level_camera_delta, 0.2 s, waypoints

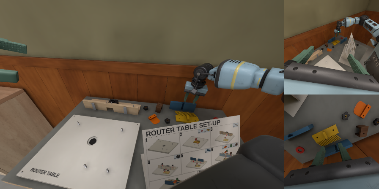R 300 413 522, -3 99 13, -94 -7 35, 43. L -261 65 217, 74 40 53, 49 21 -84, 110. Base. Camera 592, 0 57 82, 100 0 0

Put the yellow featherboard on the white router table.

R514548499490484497500 L500500500 B500500500
